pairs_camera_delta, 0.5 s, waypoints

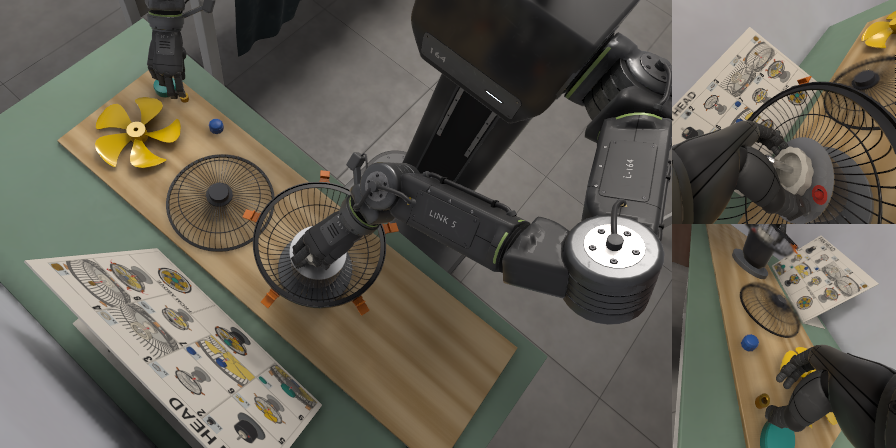R -318 -286 1048, -10 37 92, -3 93 -38, 30, tips 13 18 104, 20 61 105, 5 61 105, -9 34 56, -18 33 50. L -27 42 868, -9 37 93, 87 -43 26, 62, tips 12 -2 105, 20 -76 105, 6 -77 106, -8 -34 55, -18 -33 50. Base. Camera 947, 10 -38 -92

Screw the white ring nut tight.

R: position x=+0 y=+0 z=+0 grip=+1 thumb thumb_x=+0 thumb_y=+0 thumb_z=+0 index index_x=+0 index_y=+0 index_z=+0 middle middle_x=+0 middle_y=+0 middle_z=+0 little little_x=-1 little_y=+0 little_z=-1 | L: position x=-1 y=+0 z=-1 rotation rx=+4.7 ry=-22.4 rz=-54.2 grip=-9 thumb thumb_x=+0 thumb_y=-5 thumb_z=+0 index index_x=+0 index_y=+5 index_z=+0 middle middle_x=+0 middle_y=+5 middle_z=+0 ring ring_x=+0 ring_y=+0 ring_z=+0 little little_x=+0 little_y=+0 little_z=+0 | base forward=+0 left=+0 turn_left=+0.0
